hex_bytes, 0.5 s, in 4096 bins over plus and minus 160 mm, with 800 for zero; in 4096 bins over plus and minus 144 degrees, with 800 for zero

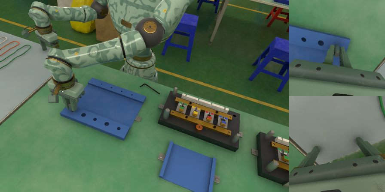R -411 631 851, 0 100 0, -80 0 60, 110. L -216 599 483, 0 100 0, -93 0 35, 17. Base. Camera 644, 8 73 68, 99 -11 0

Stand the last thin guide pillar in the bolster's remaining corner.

8008008008008008000007716B04D3800800800FFF800800800
